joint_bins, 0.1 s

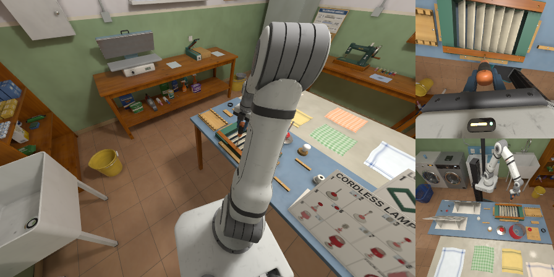R joints 29 18 114 0 48 -149, 460 -226 243, 0 0 -100, -87 -49 0, 31. Torso joints 603. Base. Camera -2 125 772, 63 -21 -75, -32 -95 0

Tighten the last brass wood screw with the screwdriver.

128 129 128 128 128 128 2 128 128 128 128
